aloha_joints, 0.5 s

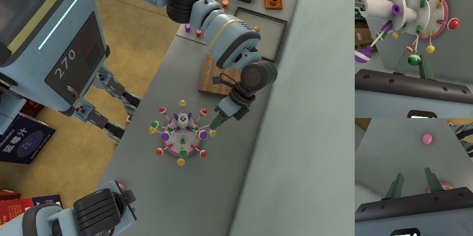R joints 109 67 -99 115 90 -85 -8, 409 -344 1008, -1 0 -100, -82 57 0, 50. L joints 98 2 -84 38 114 -83 4, 580 -20 1009, -22 -48 -85, 42 74 -53, 25. Torso joints 491. Base. Camera 532 -232 1609, -13 29 -95, 93 37 -1
[1.703, 0.039, -1.475, 0.665, 1.982, -1.442, 0.073, 0.23, 1.905, 1.177, -1.734, 2.007, 1.572, -1.491, -0.140, 0.46, 0.491, 0.000, 0.000, 0.000]

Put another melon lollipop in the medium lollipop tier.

[1.657, 0.106, -1.484, 0.845, 1.950, -1.364, 0.159, 0.19, 1.905, 1.177, -1.734, 2.007, 1.573, -1.491, -0.140, 0.46, 0.491, 0.000, 0.000, 0.000]
